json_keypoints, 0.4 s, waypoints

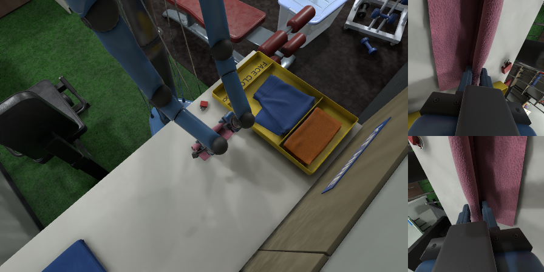R 398 -143 31, -55 0 -83, 83 0 -55, 30. L 399 20 32, -55 -3 -83, -84 0 55, 22. Base. Camera 783 -437 1206, -31 26 -91, 70 71 -4
{"right": {"points": [464.0, -142.9, 131.4, 377.1, -142.7, 45.1, 418.6, -142.9, 17.6]}, "left": {"points": [465.0, 23.8, 132.1, 381.5, 19.9, 43.4, 416.4, 19.8, 20.4]}, "base": [0.0, 0.0, 0.000]}

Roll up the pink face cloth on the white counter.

{"right": {"points": [464.9, -142.5, 140.4, 380.8, -142.4, 49.7, 433.8, -142.7, 20.6]}, "left": {"points": [465.4, 23.5, 139.9, 381.2, 19.6, 49.4, 434.1, 19.5, 20.3]}}
